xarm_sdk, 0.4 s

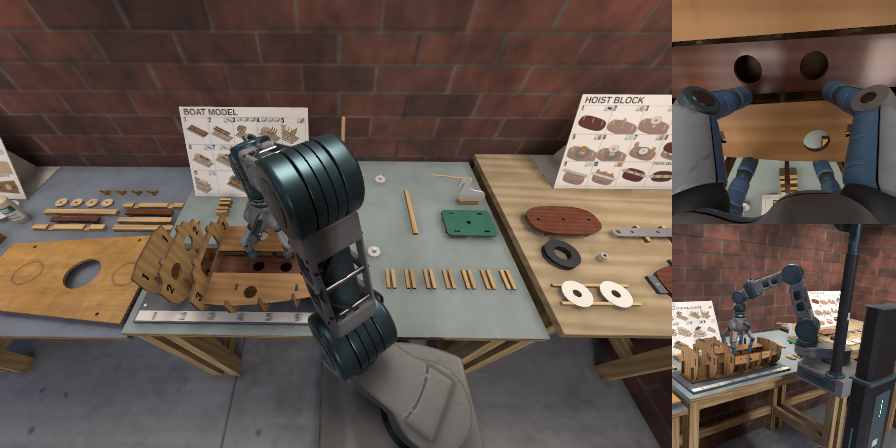R 446 334 57, 1 0 -100, 76 65 0, 112, tips 0 -61 158, 70 0 158, 0 70 158, -62 0 158. Base. Head 0 52. Camera 16 163 665, 62 0 -78, 0 -100 0
arm.set_servo_cartesian([446.2, 334.2, 57.0, 179.7, 0.3, 130.5])
arm.set_gripper_position(593)
arm.move_thumb(0.0, -61.1, 157.6)
arm.move_index(69.6, 0.0, 157.8)
arm.move_middle(0.0, 69.9, 157.9)
arm.move_ring(-62.2, 0.0, 157.7)
base.move(0.0, 0.0, 0.0)
head.move(0.0, 51.5)

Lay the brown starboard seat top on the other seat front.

arm.set_servo_cartesian([446.1, 333.4, 53.6, 179.7, 0.3, 130.5])
arm.set_gripper_position(514)
arm.move_thumb(0.0, -47.0, 156.4)
arm.move_index(50.6, -4.0, 157.8)
arm.move_middle(-4.0, 49.9, 157.9)
arm.move_ring(-39.2, -4.0, 154.8)
